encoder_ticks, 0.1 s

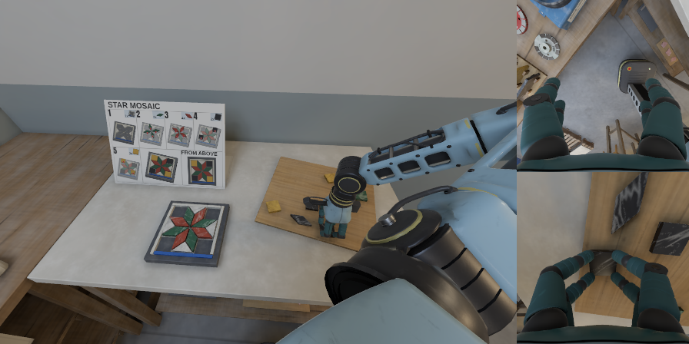R joints 27 119 -69 135 82 -45 70, 234 -424 891, 0 0 -100, 71 -71 0, 23, tips 18 -19 130, 19 20 130, -19 19 130, -19 -20 130. L joints 24 112 -9 110 -66 98 -75, 352 441 1158, 0 0 -100, 0 -100 0, 112, tips 19 66 131, 19 -66 131, -19 -66 131, -19 66 131. Torso joints 737. Base. Head -40 44. Camera 114 -52 1442, 55 -46 -70, -64 -77 0
2361,3404,1259,3587,2983,1532,2842,23,18,-19,130,19,20,130,-19,19,130,-19,-20,130,2325,3318,1940,3294,1300,3164,1193,112,19,66,131,19,-66,131,-19,-66,131,-19,66,131,737,0,0,2048,1596,2549

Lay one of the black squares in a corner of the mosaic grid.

2369,3421,1268,3596,3005,1524,2830,8,18,-5,125,19,-1,121,-19,-2,121,-19,2,121,2326,3318,1939,3294,1300,3164,1192,112,19,66,131,19,-66,131,-19,-66,131,-19,66,131,737,0,0,2048,1597,2549
